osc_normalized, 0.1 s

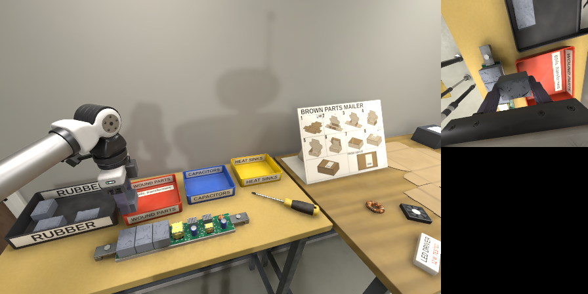R 668 145 959, -1 -1 -100, 100 7 -1, 57. Base. Camera 258 -19 1339, 84 -18 -51, -21 -98 0

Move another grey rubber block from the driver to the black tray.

[0.066, 0.137, 0.000, 0.000, 0.000, 0.000, 0.14, 0.000, 0.000, 0.000]
